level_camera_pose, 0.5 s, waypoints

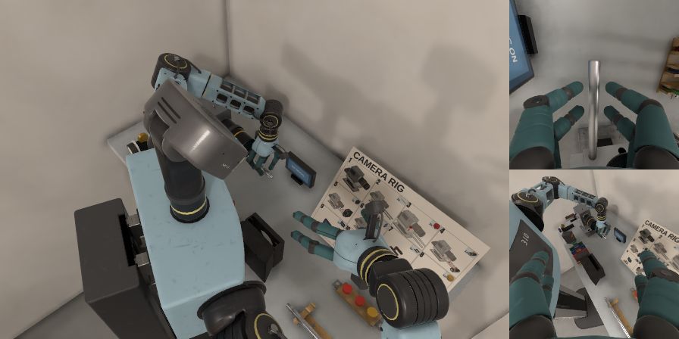R 141 619 366, -27 54 80, 96 22 18, 112, tips 19 -66 131, 19 66 131, -19 66 131, -19 -66 131. L 28 1034 836, -11 99 -9, -75 -14 -65, 27, tips 19 22 131, 19 -22 131, -19 -21 131, -19 22 131. Base. Camera 1113, 0 78 62, 100 0 0
R535655342473554580596522518112t500500500i500500500m500500500r500500500 L507758459489599491425486435027t500500500i500500500m500500500r500500500 B500500500

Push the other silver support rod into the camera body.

R535655342473554580596521518112 L511737447490599490453487413028i500499500r500501500
